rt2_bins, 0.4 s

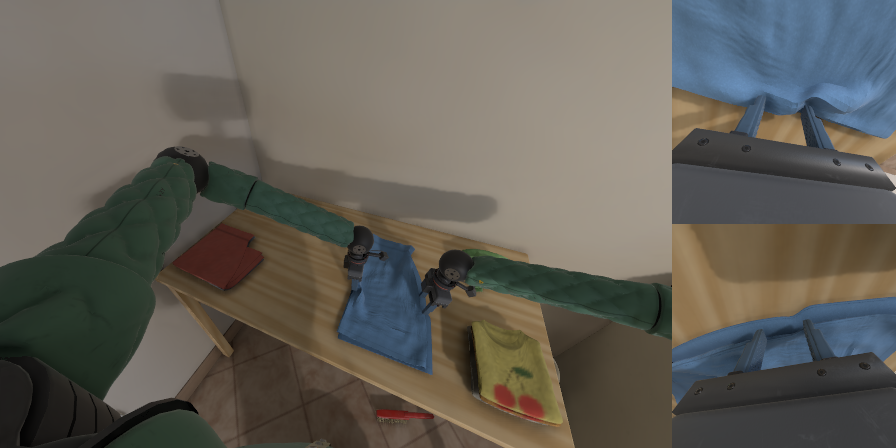R 629 -163 828, -2 17 -98, -99 -14 0, 52. L 657 79 834, 0 0 -100, -100 -3 0, 51. Base. Camera 147 20 1554, 73 19 -66, 25 -97 0

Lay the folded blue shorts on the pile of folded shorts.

0 128 128 127 128 128 129 134 128 128 126 128 128 129 137 128 128 128
